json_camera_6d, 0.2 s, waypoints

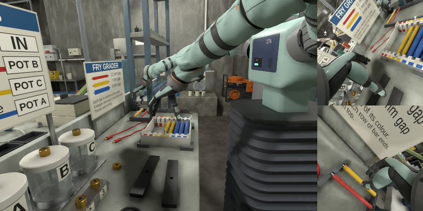R -122 -19 1062, 11 96 25, -97 5 23, 20, tips 13 23 105, 18 55 105, 4 56 106. L 22 35 575, 4 96 26, 85 11 -52, 81, tips 13 10 103, 18 -89 104, 3 -90 105. Base. Camera 1229, -4 -96 -26
{"right": {"position": [-0.122, -0.019, 1.062], "rotation": [-0.211, 0.265, -0.941, -0.971, 0.051, 0.233], "gripper": 0.020, "thumb": [0.013, 0.023, 0.105], "index": [0.018, 0.055, 0.105], "middle": [0.004, 0.056, 0.106]}, "left": {"position": [0.022, 0.035, 0.575], "rotation": [0.525, -0.245, 0.815, 0.850, 0.107, -0.516], "gripper": 0.081, "thumb": [0.013, 0.010, 0.103], "index": [0.018, -0.089, 0.104], "middle": [0.003, -0.090, 0.105]}, "base": [0.000, 0.000, 0.000]}

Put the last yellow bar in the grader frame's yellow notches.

{"right": {"position": [-0.131, 0.000, 1.088], "rotation": [-0.210, 0.267, -0.941, -0.973, 0.039, 0.228], "gripper": 0.021, "thumb": [0.013, 0.023, 0.104], "index": [0.018, 0.055, 0.105], "middle": [0.004, 0.055, 0.106]}, "left": {"position": [0.021, 0.035, 0.575], "rotation": [0.525, -0.245, 0.815, 0.850, 0.106, -0.516], "gripper": 0.081, "thumb": [0.013, 0.010, 0.103], "index": [0.018, -0.089, 0.104], "middle": [0.003, -0.090, 0.105]}, "base": [0.000, 0.000, 0.000]}
